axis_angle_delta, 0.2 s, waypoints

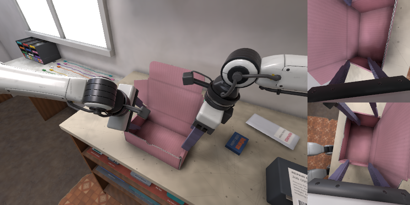R 459 -29 88, 7 21 -97, 96 -27 1, 75. L 518 163 71, 57 -10 -81, -81 3 -58, 70. Base. Camera 149 19 472, 74 18 -64, 23 -97 0

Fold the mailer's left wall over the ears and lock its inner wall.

right position: -0.1 -0.2 -1.7; rotation: -0.96 0.27 0.00 1.3; gripper: 7.5
left position: 0.3 0.7 -1.6; rotation: 0.94 0.01 0.35 1.2; gripper: 7.0
